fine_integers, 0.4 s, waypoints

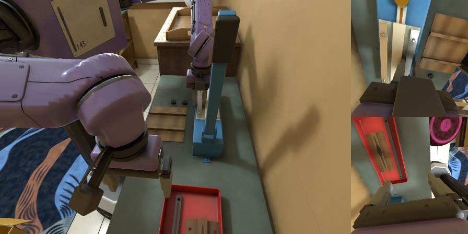R 482 -328 196, 0 0 -100, -96 -29 0, 94. L 465 94 92, 0 0 -100, -96 -29 0, 25. Base. Camera 624 -451 524, -32 67 -67, 91 40 -4
48152,-32772,19598,25222,-18707,-12,9400,46510,9391,9181,-25200,18741,1,2482,0,0,0

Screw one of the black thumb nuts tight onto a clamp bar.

48184,-32822,19599,25128,-18842,56,9400,46641,9409,10385,-25263,18640,102,3002,22,0,-12
